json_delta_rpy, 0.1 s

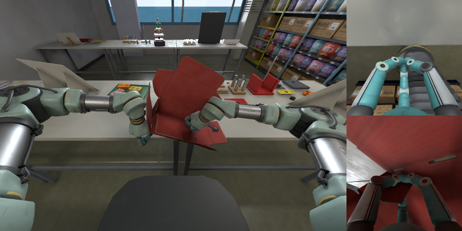R 543 -97 24, 41 28 -87, -55 84 1, 0, tips 0 -10 144, 2 -2 141, -10 0 143. L 445 147 18, 0 0 -100, 49 -87 0, 0, tips 0 7 147, 7 -4 147, -6 -4 148. Base. Head 0 42. Camera 105 0 508, 74 0 -68, 0 -100 0

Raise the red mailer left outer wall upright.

{"right": {"position": {"x": 0.1, "y": -0.3, "z": 0.4}, "grip": 0.23}, "left": {"position": {"x": 0.2, "y": 5.7, "z": -0.1}, "middle": {"middle_x": -1.2, "middle_y": -0.7, "middle_z": -0.1}}}
